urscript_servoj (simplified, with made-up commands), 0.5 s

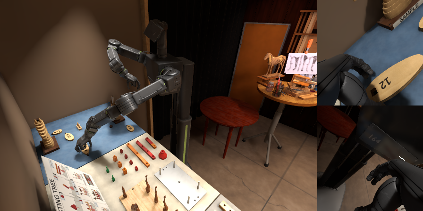R joints 115 35 -107 129 143 -67 -82, 258 -55 303, 0 0 -100, -93 36 0, 52, tips 13 7 105, 20 71 105, 6 71 106, -8 34 55, -18 33 50. L joints 80 20 -122 67 48 -43 97, 645 137 29, 1 -7 -100, -97 -26 0, 57, tips 13 -4 104, 20 -74 105, 5 -74 105, -8 -34 55, -18 -33 50. Torso joints 829. Base. Camera 456 1027 789, -29 -81 -51, -94 35 -2
right: servoj([2.0002, 0.6069, -1.8594, 2.2476, 2.4879, -1.1676, -1.4329])
right: rq_move(91)
right: set_thumb([0.013, 0.007, 0.105])
right: set_index([0.020, 0.071, 0.105])
right: set_middle([0.006, 0.071, 0.106])
right: set_ring([-0.008, 0.034, 0.055])
right: set_little([-0.018, 0.033, 0.050])
left: servoj([1.4039, 0.3478, -2.1294, 1.1612, 0.8348, -0.7448, 1.6937])
left: rq_move(74)
left: set_thumb([0.013, -0.004, 0.104])
left: set_index([0.020, -0.074, 0.105])
left: set_middle([0.005, -0.074, 0.105])
left: set_ring([-0.008, -0.034, 0.055])
left: set_little([-0.018, -0.033, 0.050])
set_torso([0.829])
set_base([0.000, 0.000, 0.0000])

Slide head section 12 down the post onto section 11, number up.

right: servoj([2.0002, 0.6066, -1.8596, 2.2467, 2.4874, -1.1680, -1.4331])
right: set_index([0.020, 0.072, 0.105])
left: servoj([1.3548, 0.3257, -2.1272, 1.1081, 0.7719, -0.7245, 1.7300])
left: rq_move(180)
left: set_thumb([0.012, -0.011, 0.105])
left: set_index([0.020, -0.065, 0.106])
left: set_middle([0.005, -0.063, 0.105])
set_base([0.000, 0.000, 0.0002])
